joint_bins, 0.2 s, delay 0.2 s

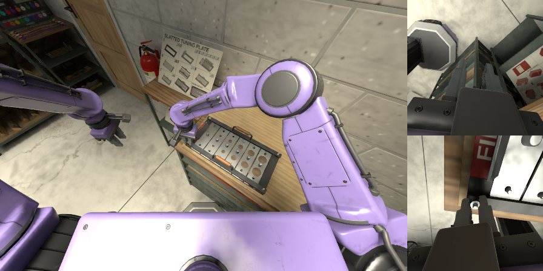R joints 121 -15 42 84 -25 -56 93, 450 74 48, 0 0 -100, -25 -97 0, 15. L joints 159 13 -14 122 -1 -41 90, 409 354 130, -1 0 -100, 100 -4 -1, 28. Torso joints 788. Base. Head 0 58. Camera 119 0 630, 53 0 -85, 0 -100 0

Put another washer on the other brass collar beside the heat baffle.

128 128 128 128 128 128 128 28 128 128 128 128 128 128 128 77 128 128 128 128 128 128
